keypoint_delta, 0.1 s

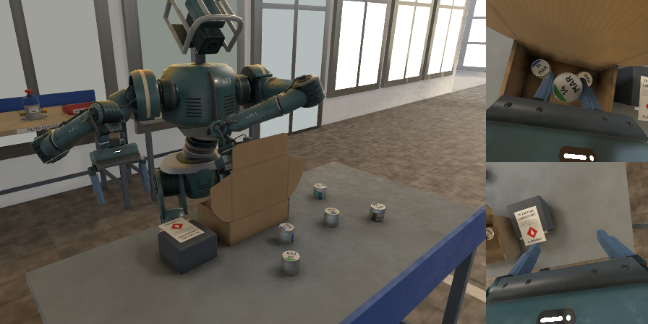R -303 398 836, 23 93 -29, -77 -1 -64, 110. L 7 476 1021, 37 82 -44, -76 0 -65, 45. Base. Camera 596, 0 35 94, 100 0 0

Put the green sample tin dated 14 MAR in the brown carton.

R500500500 L500514500511500509489500491 B500500500
